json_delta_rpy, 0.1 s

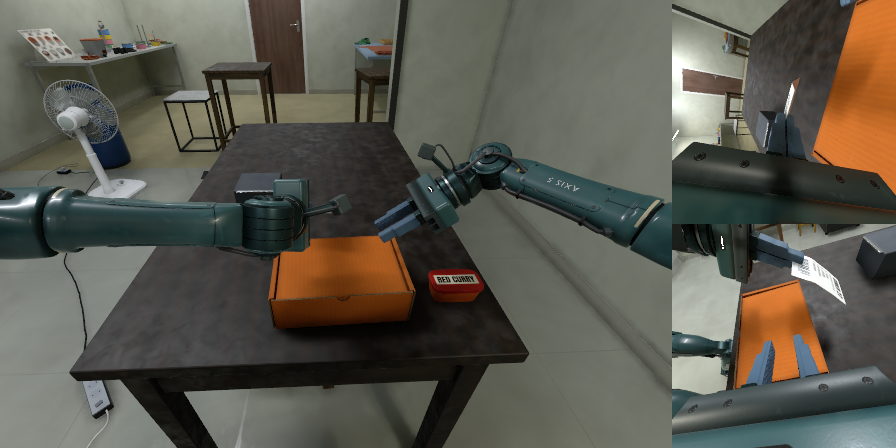R 555 -119 140, -2 82 -58, 100 2 0, 28. L 596 26 164, 87 -18 -45, -46 2 -89, 0. Base. Head -3 36. Camera 117 -4 469, 81 -5 -58, -6 -100 0

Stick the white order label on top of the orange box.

{"left": {"position": {"x": -21.3, "y": -10.5, "z": 4.8}, "rotation": {"roll": 0.4, "pitch": 0.0, "yaw": 2.3}}}
